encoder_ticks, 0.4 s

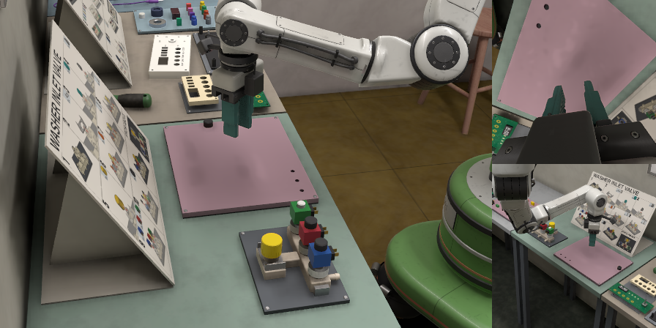R joints -30 39 66 90 -36 -105 -149, 777 -150 89, 0 1 -100, 95 31 0, 32. Torso joints 554. Base. Camera 1449 757 744, -51 -66 -55, -80 60 2
1703,2486,2803,3070,1641,858,358,32,554,0,0,2048

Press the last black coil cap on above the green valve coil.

1874,2491,2774,3000,1646,899,284,32,554,0,0,2048
